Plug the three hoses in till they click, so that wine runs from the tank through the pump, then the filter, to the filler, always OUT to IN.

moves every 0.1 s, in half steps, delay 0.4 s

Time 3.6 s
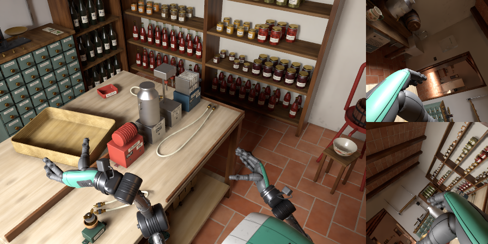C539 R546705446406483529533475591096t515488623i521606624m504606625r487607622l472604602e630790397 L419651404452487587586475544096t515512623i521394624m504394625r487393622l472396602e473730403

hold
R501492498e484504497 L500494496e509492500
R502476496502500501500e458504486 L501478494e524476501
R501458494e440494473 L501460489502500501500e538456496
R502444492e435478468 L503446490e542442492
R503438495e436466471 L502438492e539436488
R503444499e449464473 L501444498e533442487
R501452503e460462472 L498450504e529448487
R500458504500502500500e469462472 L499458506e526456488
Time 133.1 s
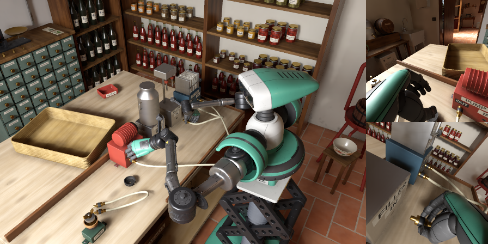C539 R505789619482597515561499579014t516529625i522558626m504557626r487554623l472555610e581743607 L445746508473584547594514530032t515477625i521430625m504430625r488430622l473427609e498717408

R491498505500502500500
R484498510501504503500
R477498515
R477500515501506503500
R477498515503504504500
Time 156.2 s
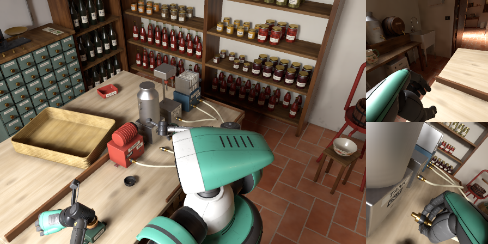C539 R482787578495597524554482582013t516532624i522562626m503559626r487557623l472555610e553735522 L380746416474584548595514527032t515477625i521430625m504430625r488430622l473427609e430717315

hold
hold
R488500507
R477500515499500502500
R470500521
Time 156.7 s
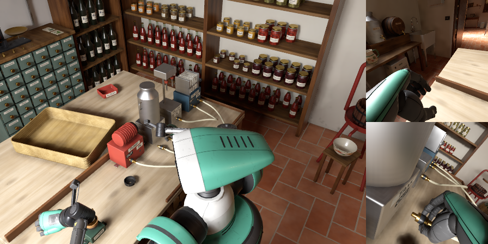C539 R480789580495597524554482582013t516532624i522562626m503559626r487557623l472555610e549737522 L380746416474584548595514527032t515477625i521430625m504430625r488430622l473427609e430717315

R472500520
R480500513
hold
hold
hold
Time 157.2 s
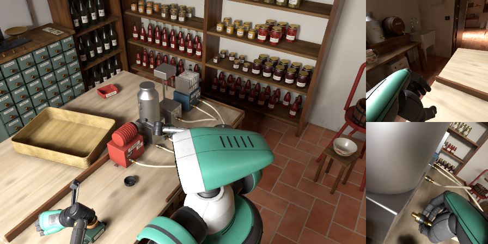C539 R475789583494597524554483582013t516532624i522562626m503559626r487557623l472555610e545737522 L380746416474584548595514527032t515477625i521430625m504430625r488430622l473427609e430717315

hold
R500498500
R497496501
R496496503
R494498504
R493498505
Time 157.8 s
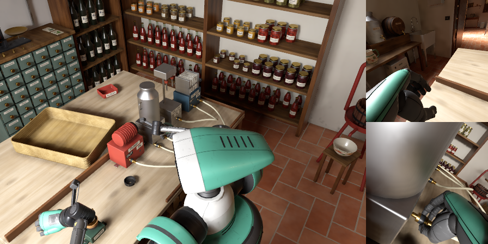C539 R474789584494597524554483582013t516532624i522562626m503559626r487557623l472555610e542738521 L380746416474584548595514527032t515477625i521430625m504430625r488430622l473427609e430717315

R493498505
R493498505
R494500504
R491500505
R491500505
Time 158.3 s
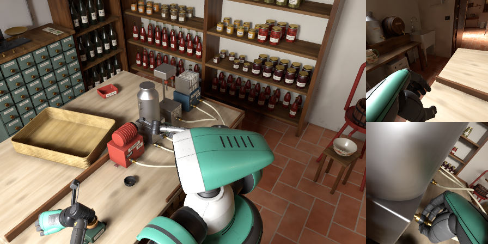C539 R472789585494597524554483582013t516532624i522562626m503559626r487557623l472555610e541738521 L380746416474584548595514527032t515477625i521430625m504430625r488430622l473427609e430717315

R493500505
hold
hold
hold
R494500504499498502500t504531488i499482493m501490496r501495498l500499500
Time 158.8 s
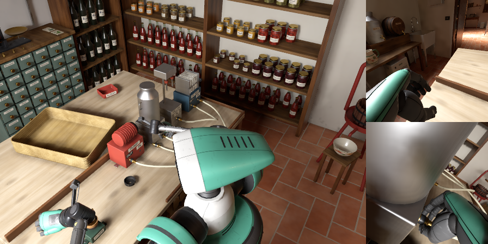C539 R471789586494597524554483582013t515532624i522562626m503559626r487558623l472555610e539738520 L381746416474584548595514527032t515477625i521430625m504430625r488430622l473427609e430717315

R490500506t506543477i498474489m501486494
R488500507t506545475i498473488
R486500506t507546474i498472487m502485493r501490496
R483500507
R480500508
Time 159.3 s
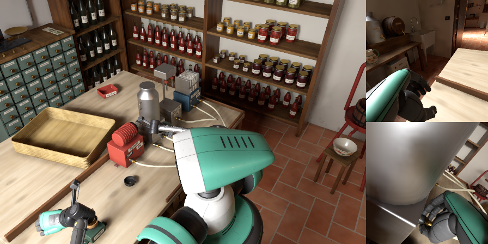C539 R471789586494597524554483582013t515532624i522562626m503559626r487558623l472555610e539738520 L381746416474584548595514527032t515477625i521430625m504430625r488430622l473427609e430717315

R478500509
R477500511
R473500514
R471500514
Rt508547473m500484492r502490496l500499500
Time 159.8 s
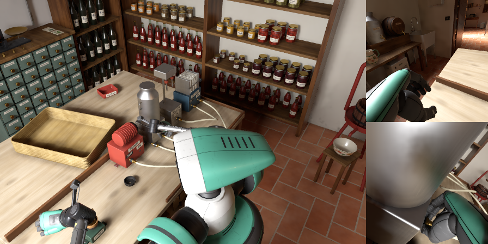C539 R470789587494597524554483583013t514533624i519561626m504559626r486558623l473555610e536738520 L381746415474584548595514527032t515477625i521430625m504430625r488430622l473427609e430717315

hold
R486502506
R496502500
R502502496e520494505
R507502495
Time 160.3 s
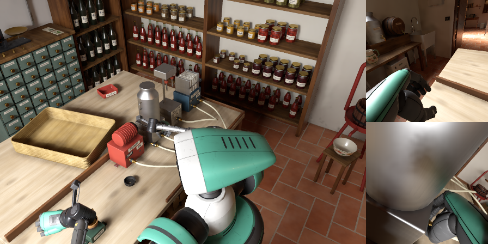C539 R469789588495597523554483582013t513532624i519561626m504559626r486557623l473554610e534738519 L381746415474584548595514527032t515477625i521430625m504430625r488430622l473427609e430717315

R507502495
R504502496
hold
hold
R501500498500500500500t506543477i501474489m502487494r501494497l500501500
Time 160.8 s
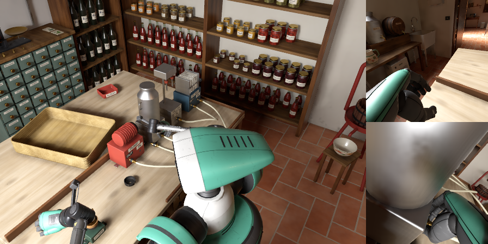C539 R469789587493597524553483583013t514532624i519561626m502558626r487555623l473554610e537737520 L380746416474584548595514527032t515477625i521430625m504430625r488430622l473427609e430716315

R500498500500498500500t503529489i501482494m502493496r501498498l500504500
R501492498t501504499i501499499m502504499r500508499l500510500
R504484496t500492500i501508499m501511499r500514499l500513500
R508470488498494504500t500491500i501509499m501512500r500515499
R512458477499486506500t500490499i501508499m501509500r500509500l500509500
R508462457500478509500t500496500i501503500m501503500r500503500l500506500
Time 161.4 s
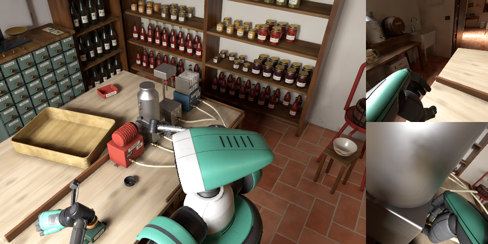C539 R469789587493597524553483583013t515532624i520562626m503559626r487556622l473556610e538737520 L380746416474584548595514527032t515477625i521430625m504430625r488430622l473427609e430716315

R501474440502474510500
R489496437500476509500t500501500i500499500
R481516444499482506500t500501500
R478532463498490504500
R481538480e490510497
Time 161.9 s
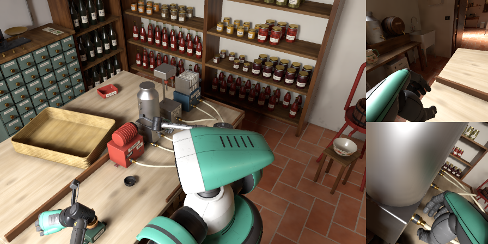C539 R470781581486596523544486589034t515522624i521571625m504571625r487571621l473572610e549735522 L380746416474584548595514527032t515477625i521430625m504430625r488430622l473427609e430716315

R488526492
hold
R500500500
hold
hold
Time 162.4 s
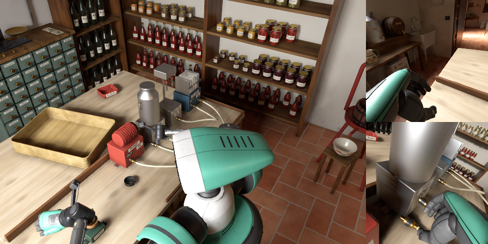C539 R466786571480596521535487593032t515523624i521570625m504571625r487571621l473572610e551736522 L380746416474584548595514527032t515477625i521430625m504430625r488430622l473427609e430716315

R497502501
R495504502
R491504505
R491504505
R491506505
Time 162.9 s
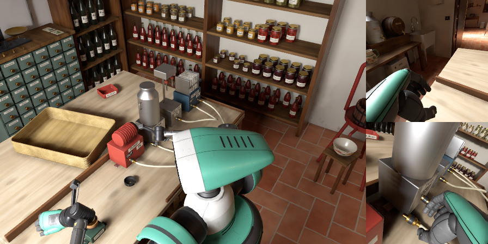C539 R465787571480596521535487593032t515523624i521570625m504571625r487571621l473572610e550737522 L380746416474584548595514527032t515477625i521430625m504430625r488430622l473427609e430717315

R491506505
R493506505
R493506505501502503500
R491506505
R491506505
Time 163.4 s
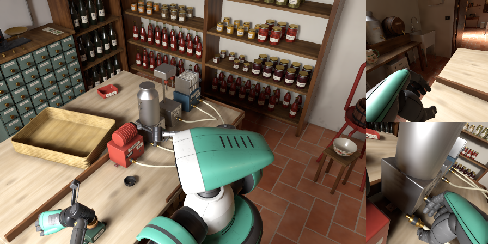C539 R463789572480596521535487593032t515523624i521570625m504571625r487571621l473572610e548738522 L380746416474584548595514527032t515477625i521430625m504430625r488430622l473427609e430717315

R492508503
R496510500
R498512499
R500510500
R498510499
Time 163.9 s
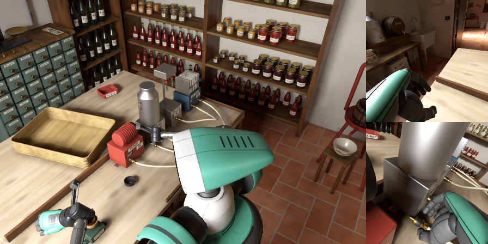C539 R461791573479595521536487593032t515523624i521570625m504571625r487571621l473572610e545739521 L380746416474584548595514527032t515477625i521430625m504430625r488430622l473427609e430717315

R499510497
R499512497
R501512498
R500512500
R500512500
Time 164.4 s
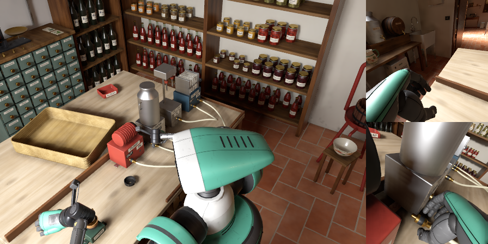C539 R460793573479595521536487593032t515523624i521570625m504571625r487571621l473572610e545740521 L380746416474584548595514527032t515477625i521430625m504430625r488430622l473427609e430717315

R500512500
R501512498
R502516501
R499500502
R501500503
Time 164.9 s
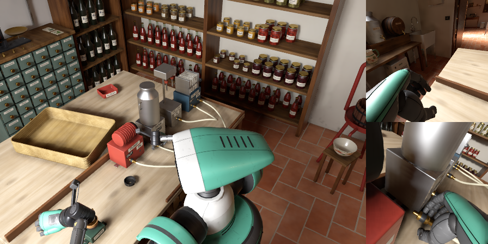C539 R460796573479595521535487593032t515524624i521570625m504571625r487571621l473572610e544741520 L380746416474584548595514527032t515477625i521430625m504430625r488430622l473427609e430717315

hold
hold
hold
hold
R500506500501500498500
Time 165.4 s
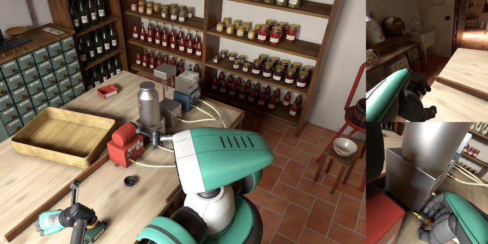C539 R460796573479595521535487593032t515524624i521570625m504571625r487571621l473572610e544741520 L380746416474584548595514527032t515477625i521430625m504430625r488430622l473427609e430717315

R500512500499502497500t499502500i500499500m500498500r500498500l500498500
Rt499504500i500496500m500495500r500495500l500496500
R502512501l500495500
R501512503501500498500t499503500i500496500m500495500r500495500l500495500
Rt499504500i500496500m500495500r500495500l500494500
Ri500496500m500495500r500495500l500494500
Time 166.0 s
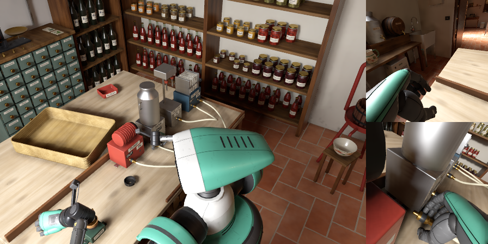C539 R460796573479595521536487592031t516524624i521570625m504570625r487570621l473572610e544741520 L380746415474584548595514527032t515477625i521430625m504430625r488430622l473427609e430717315

Ri500496500m500495500r500495500l500494500
Rt499505500i500496500m500495500r500495500l500494500
Rt499505500i500496500m500495500r500495500l500494500
Rt499501500i500495500m500495500r500495500l500494499
Rt499506498i500498499m500499499l500499499
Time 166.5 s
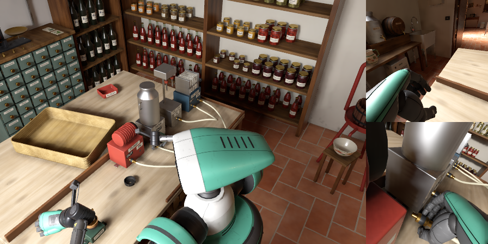C539 R460796572479596521536487592022t516526624i521564625m504562625r487562621l473563610e543741520 L380746415474584548595514527032t515477625i521430625m504430625r488430622l473427609e430717315

Rt500515496i499494498m500497498
Rt501525492i499491496m500496497r500499500
Rt502526491i499488496m500493497r500498500
R501510498l500499500
R502500496i500487495
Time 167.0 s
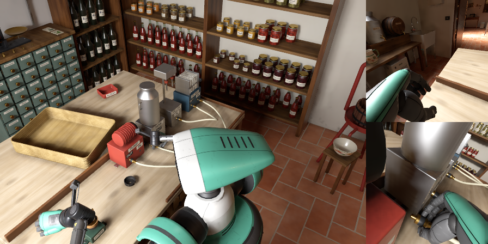C539 R460796573480596521536487592017t516527625i521560626m504557626r487556622l473555609e543741520 L380746415474584548595514527032t515477625i521430625m504430625r488430622l473427609e430717315

R505490494i500486495m500492497
R511478492t501524491r500497500
R517468488t500518495i499489497m501494498l500499500
R523468485
R523476485
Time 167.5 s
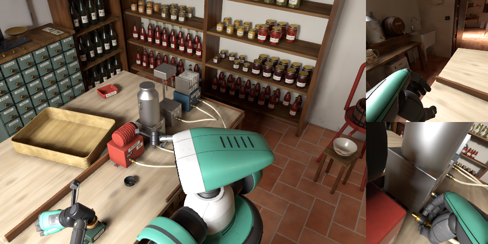C539 R461796573481596522536486592014t516531624i521562626m504558626r487556621l473556609e543741520 L380746416474584548595514527032t515477625i521430625m504430625r488430622l473427609e430717315

R516486490t501519494m500492497r501496499l500499500
R506494496
Rt501521493i499488496
Rt501519494
Rt501522493i500487496
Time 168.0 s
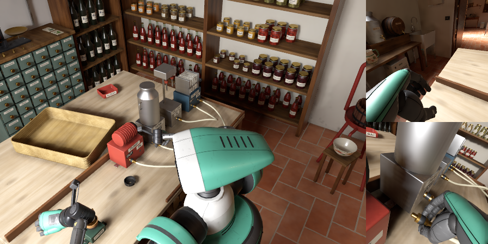C539 R465790569480596521536487592014t516531625i521561626m504558626r487556623l473555609e550739521 L380746416474584548595514527032t515477625i521430625m504430625r488430622l473427609e430717315

R507498490t501525491i500485495m501491496
R518498473501500498500t501527491
R523498458502502496500t501520494i499488496m501493497r500495498l500499500
R519498449505508494500t501521493m500492497
R505500445507514490500i499487496
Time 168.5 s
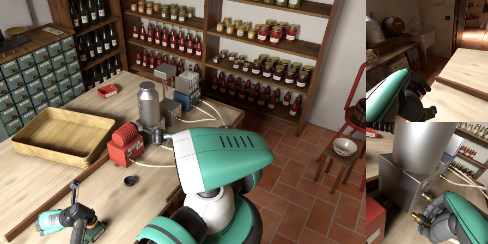C539 R465790569480596521536487592014t516531625i521561626m504558626r488555623l473554609e550739521 L380746416474584548595514527032t515477625i521430625m504430625r488430622l473427609e430717315

R488500443510520485500t501524492i499486495m500491496e447514494
R477500446512522484500t502527491i499485495m501490496r501494497
R474500449513524482500t503528490i499484494m501490495
R471502446511524483500l499499500e412496483
R472502448511522483500m501489495e404446495
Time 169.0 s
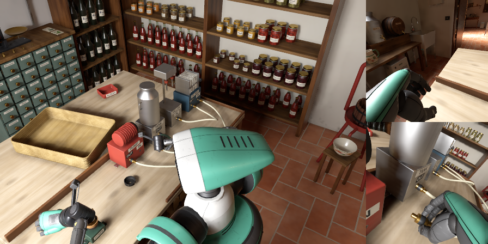C539 R469790558486595526541482589014t515530625i521560626m503558627r487555623l473553609e551740521 L380746416474584548595514527032t515477625i521430625m504430625r488430622l473427609e430717315

R478498458512520486500e402408501
R486498469512518486500e411412492
R489498472509518487500e421434479
R492498480504512491500e447464481
Re476486490
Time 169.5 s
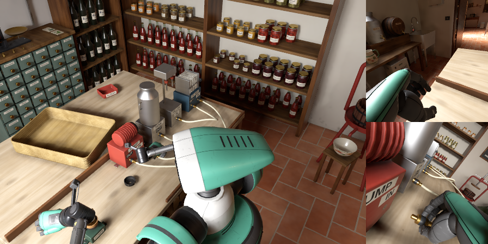C539 R462790546504593538553466578014t514530625i521560626m503558627r487557623l472552609e531739518 L380746416474584548595514527032t515477625i521430625m504430625r488430622l473427609e430716315

hold
hold
hold
R491498505500506500500
R479498512500508500500
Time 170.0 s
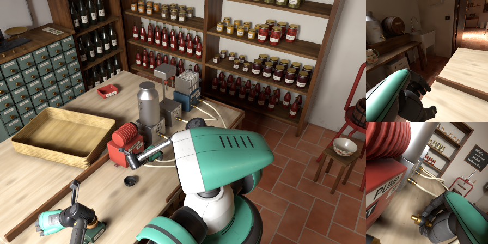C539 R460789542514590542557458571014t513530625i521559626m504558627r486558624l472552609e516725516 L380746416474584548595514527032t515477625i521430625m504430625r488430622l473427609e430717315

R471498517500510500500
R471500517500510500500
R471498517499510502500
R471498517499510502500
R473498518499510502500
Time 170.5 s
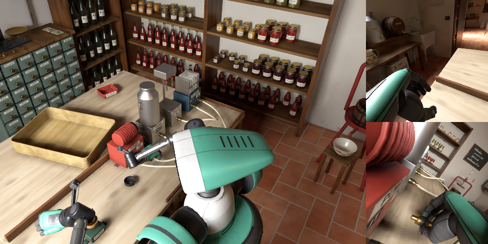C539 R457789544515590541560458569014t513530625i521559626m504558627r486558624l472552609e512725513 L380746416474584548595514527032t515477625i521430625m504430625r488430622l473427609e430717315

R474500516500510500500
R481498511
hold
hold
hold
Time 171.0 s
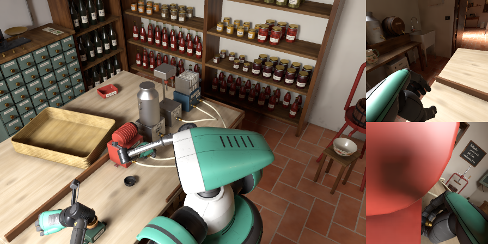C539 R451789549517590540565460565014t513530625i521559626m504558627r486558624l472552609e506727509 L380746416474584548595514527032t515477625i521430625m504430625r488430622l473427609e430717315

R498498499
R493498501500502500500
R493498501
R493498501
R494498504
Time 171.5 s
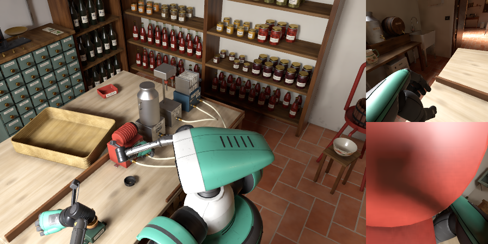C539 R449789550517590540566459564014t513530625i521559626m504558627r486558624l472552609e504728506 L380746416474584548595514527032t515477625i521430625m504430625r488430622l473427609e430717315

R494498504
R494498504
R492498503
R488498505
R488500505
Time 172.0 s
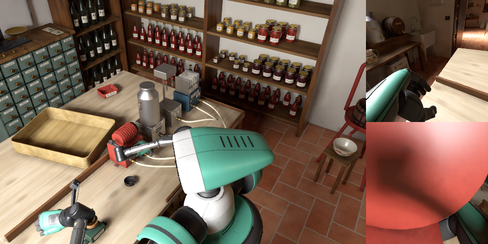C539 R448789551517590539566460564014t513530625i521559626m504558627r486558624l472552609e502728505 L380746416474584548595514527032t515477625i521430625m504430625r488430622l473427609e430717315

R488500505
hold
hold
hold
hold
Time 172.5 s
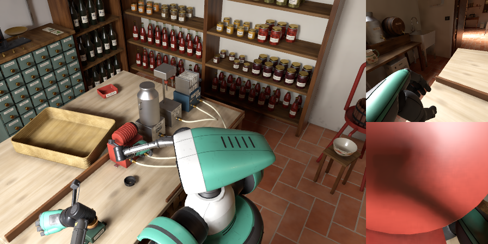C539 R448788551518590539566459563014t511531625i521559626m503559627r486559624l472552609e501729503 L381746416474584548595514527032t515477625i521430625m504430625r488430622l473427609e430717315

R490498502
R493498501
R494498499
R496498500
R497498501
hold
R496496500
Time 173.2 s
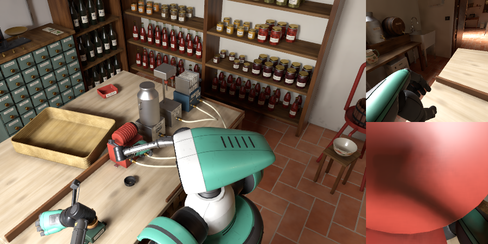C539 R447789551518590539566459563014t511531624i521559626m503559628r486559624l472552609e501729503 L381746416474584548595514527032t515477625i521430625m504430625r488430622l473427609e430717315

hold
R495498502
R496498503
hold
R498500499
